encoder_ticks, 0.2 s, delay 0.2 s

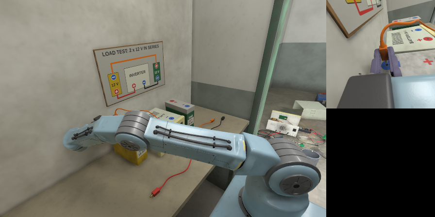R joints -34 73 -24 48 -103 117 78, 721 113 210, 17 -99 4, -99 -17 0, 15. Torso joints 525. Base. Camera 66 428 576, 63 -64 -44, -73 -68 -6
1660,2883,1775,2591,873,3382,2931,15,525,0,0,2048

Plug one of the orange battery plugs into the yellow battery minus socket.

1656,2925,1751,2572,860,3397,2931,0,525,0,0,2048
